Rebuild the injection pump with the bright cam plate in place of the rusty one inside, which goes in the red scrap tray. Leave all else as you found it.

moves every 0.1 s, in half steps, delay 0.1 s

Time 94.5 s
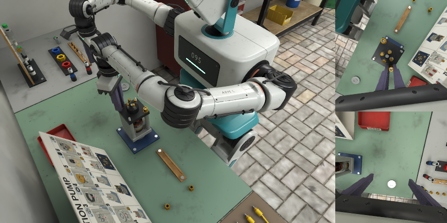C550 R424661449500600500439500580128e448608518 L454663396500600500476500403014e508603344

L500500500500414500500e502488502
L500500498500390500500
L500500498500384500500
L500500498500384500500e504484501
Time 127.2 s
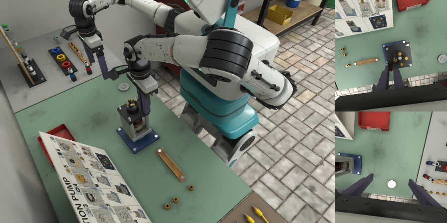C550 R424661449500600500439500580128e448609518 L478663392500600500434500576014e529566345

L500500500500380500500e507482523
L500500500500380500500e504490515
L500500500500400500500
L500500500500446500500
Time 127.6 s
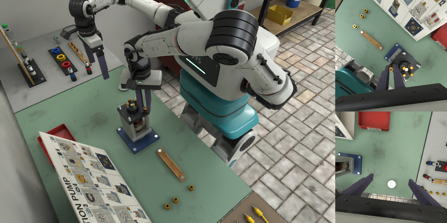C550 R424660448500600500439500580128e448609518 L478663392500600500400500495014e531562350

L500500500500484500500
hold
hold
L500500500500500500510
L500500500500500500509
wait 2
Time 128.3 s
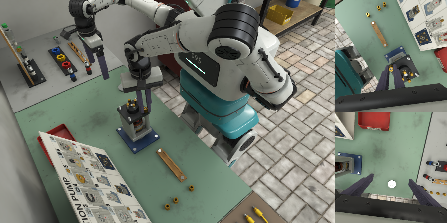C550 R424661449500600500439500580128e448609518 L478663392500600500404500471014e532560352

hold
hold
L500500500500518500500
L500500500500562500500
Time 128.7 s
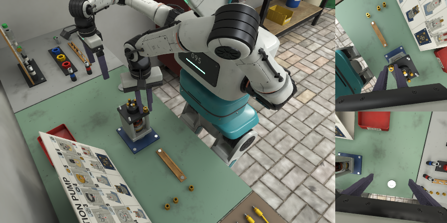C550 R424661449500600500439500580128e448609518 L478663392500600500404500471023e532560352

L500500500500600500500e483530459
L500502498500614500500
L500500500500616500500e483534463
L500500500500616500500
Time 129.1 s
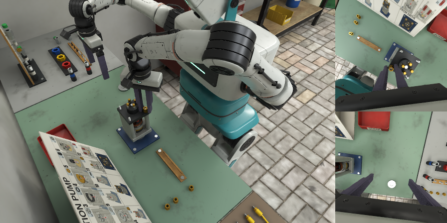C550 R424660448500600500439500580128e448609518 L478663392500600500406500534023e529566345

L500500500500616500500e484536470
L500500500500616500500
L500500500500616500500e485536478
L500500500500616500500
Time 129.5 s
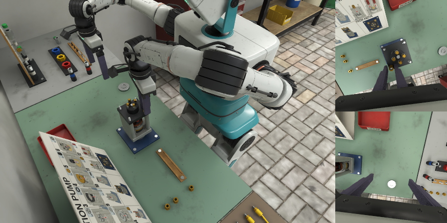C550 R424661449500600500439500580128e448608518 L478663392500600500466500594023e525574337

L500500500500616502500e488534482
L500500500500616502500
L500500500498616500500e487532488
L500500500498616500500
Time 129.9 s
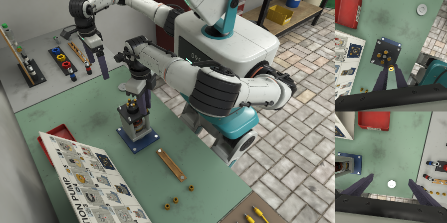C550 R424661449500600500439500580128e448609518 L479663392500600500550500587023e523582333

L500502502500616500500e489528489
L500502500500616500500
L500500498500616500500
L500500500500616500500e493526493
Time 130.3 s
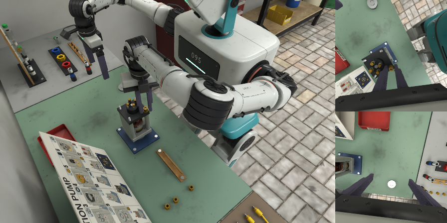C550 R424660448500600500439500580128e448608518 L478663392500600500599500517023e520589330

L500500500500616500500
L500500500500616500500
L500500500500616500500e495522495
L500500500500616500500
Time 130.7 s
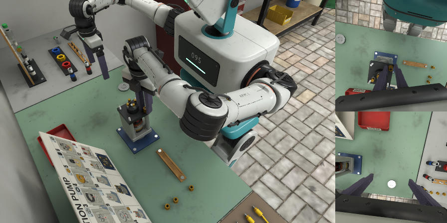C550 R424661449500600500439500580128e448608518 L478663392500600500576500436023e519595329

L500500502500616500500
L500502502500616500500e494522497
L500502500500598502500
L500500500500554500500
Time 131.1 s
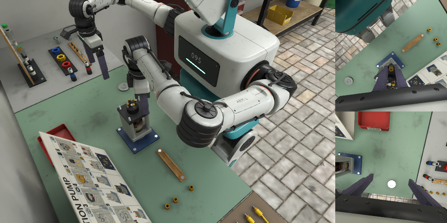C550 R424661449500600500439500580128e448609518 L478663392500600500500500400023e517600328

hold
hold
hold
L500500500500500500477
hold
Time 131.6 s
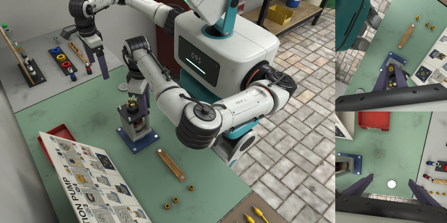C550 R424661449500600500439500580128e448609518 L478663392500600500476500403023e517601328

hold
hold
hold
hold
L500500500500480502500
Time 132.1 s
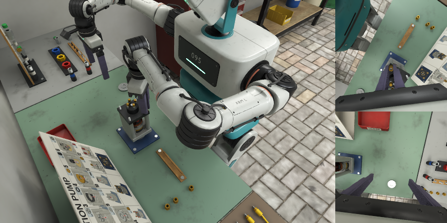C550 R424661449500600500439500580128e448609518 L478663392500600500476500403014e517601328

L500500500500436502500e506484499
L500500500500400500500
L500500500500386500500e508476501
L500500500500384500500
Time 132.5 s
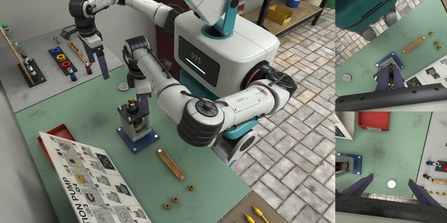C550 R424661449500600500439500580128e448609518 L478663392500600500529500404014e518599328

L500500500500384500500
L500500500500384500500e507472505
L500500500500384500500
L500500500500384500500
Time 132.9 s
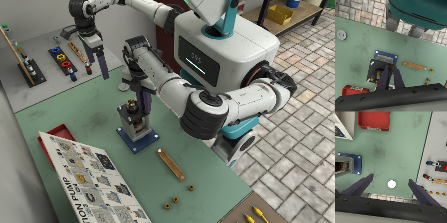C550 R424660448500600500439500580128e448609518 L478663392500600500592500460014e519594329

L500500500500384500500e509470507
L500500500500384500500
L500500500500384500500e511468511
L500500500500384500500
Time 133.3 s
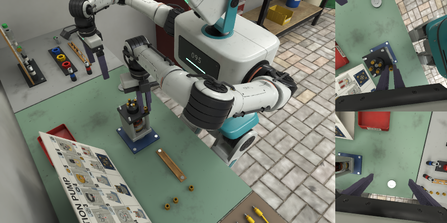C550 R424661449500600500439500580128e448608518 L478663392500600500589500545014e521588331

L500500500500384500500e512466514
L500500500500384500500
L500500500500384500500e512464518
L500500500500384500500
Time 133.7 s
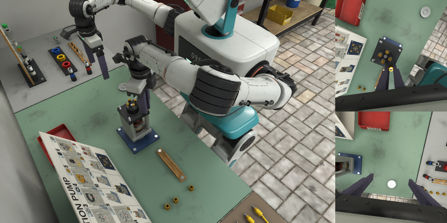C550 R424660449500600500439500580128e448609518 L478663392500600500523500597014e523581334

L500500500500384500500e513464522
L500500500500384500500
L500500500500384500500e516462528
L500500500500384500500
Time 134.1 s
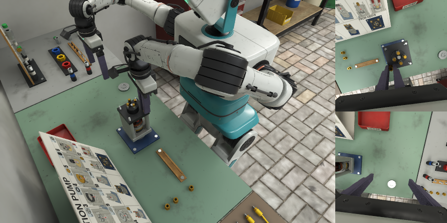C550 R424661449500600500439500580128e448608518 L478663392500600500440500580014e526573339

L500500500500384500500e517462537
L500500500500384500500
L500500500500384500500e519466543
L500500500500402500500
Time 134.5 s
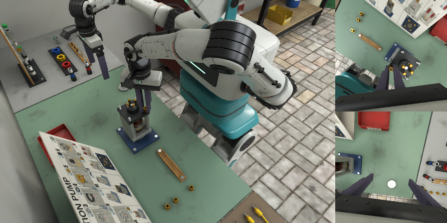C550 R424661449500600500439500580128e448608518 L478663392500600500400500506014e529565346

L500500500500448500500
L500500500500486500500
hold
L500500500500500500500
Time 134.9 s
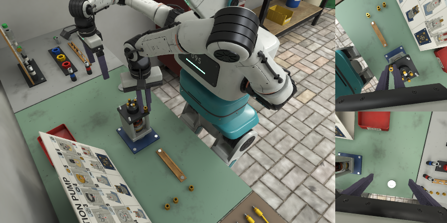C550 R424660449500600500439500580128e448609518 L478663392500600500404500472014e531561351

hold
L500500500500500500510
L500500500500500500509
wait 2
L500500500500518500500
L500500500500564500500e491516477
